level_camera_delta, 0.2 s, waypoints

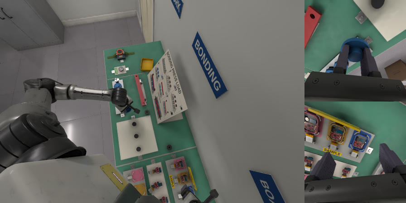R 200 728 -229, 16 98 9, 71 -5 -70, 94. L -167 734 245, 1 100 0, -69 0 -72, 28. Base. Head 41 69. Camera 845, 0 93 36, 100 0 0

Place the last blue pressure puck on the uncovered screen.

R500500500500500500500 L456491535500504500496 B500500500
